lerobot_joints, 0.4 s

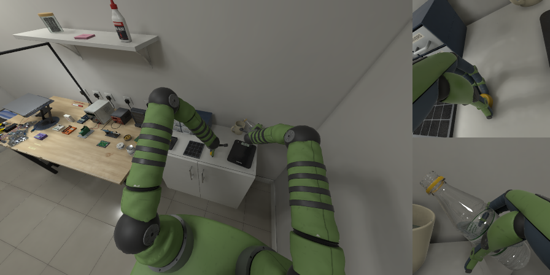R joints -11 70 -2 79 46 -51 -25, 872 -123 74, 54 -3 -84, 73 -48 48, 54, tips 15 -3 146, 22 65 143, 7 68 144. L joints -4 53 4 112 -115 39 130, 626 147 17, -7 -2 -100, -94 -34 7, 27, tips 15 -22 147, 24 -63 144, 6 -65 144. Torso joints 530. Camera 51 23 842, 64 19 -74, 28 -96 0
{"right_j1.pos": -10.5, "right_j2.pos": 69.7, "right_j3.pos": -2.2, "right_j4.pos": 79.5, "right_j5.pos": 46.0, "right_j6.pos": -50.8, "right_j7.pos": -25.1, "right_grip.pos": 46, "right_thumb_x.pos": 14.9, "right_thumb_y.pos": -3.0, "right_thumb_z.pos": 145.8, "right_index_x.pos": 22.3, "right_index_y.pos": 65.4, "right_index_z.pos": 142.7, "right_middle_x.pos": 6.5, "right_middle_y.pos": 67.5, "right_middle_z.pos": 143.6, "left_j1.pos": -3.9, "left_j2.pos": 53.2, "left_j3.pos": 4.4, "left_j4.pos": 111.9, "left_j5.pos": -114.9, "left_j6.pos": 38.7, "left_j7.pos": 129.9, "left_grip.pos": 23, "left_thumb_x.pos": 14.9, "left_thumb_y.pos": -22.2, "left_thumb_z.pos": 147.0, "left_index_x.pos": 23.7, "left_index_y.pos": -63.5, "left_index_z.pos": 144.3, "left_middle_x.pos": 6.0, "left_middle_y.pos": -65.3, "left_middle_z.pos": 143.8, "t1.pos": 530.0}

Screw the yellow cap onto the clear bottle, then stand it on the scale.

{"right_j1.pos": -8.4, "right_j2.pos": 67.7, "right_j3.pos": 0.1, "right_j4.pos": 81.8, "right_j5.pos": 41.2, "right_j6.pos": -50.2, "right_j7.pos": -16.9, "right_grip.pos": 34, "right_thumb_x.pos": 15.2, "right_thumb_y.pos": 4.7, "right_thumb_z.pos": 147.3, "right_index_x.pos": 21.8, "right_index_y.pos": 58.8, "right_index_z.pos": 141.0, "right_middle_x.pos": 6.3, "right_middle_y.pos": 64.6, "right_middle_z.pos": 142.2, "left_j1.pos": -5.8, "left_j2.pos": 48.6, "left_j3.pos": 4.9, "left_j4.pos": 112.9, "left_j5.pos": -106.3, "left_j6.pos": 39.6, "left_j7.pos": 125.5, "left_grip.pos": 10, "left_thumb_x.pos": 15.9, "left_thumb_y.pos": -33.0, "left_thumb_z.pos": 147.1, "left_index_x.pos": 22.8, "left_index_y.pos": -57.3, "left_index_z.pos": 142.8, "left_middle_x.pos": 6.0, "left_middle_y.pos": -61.7, "left_middle_z.pos": 142.6, "t1.pos": 530.2}
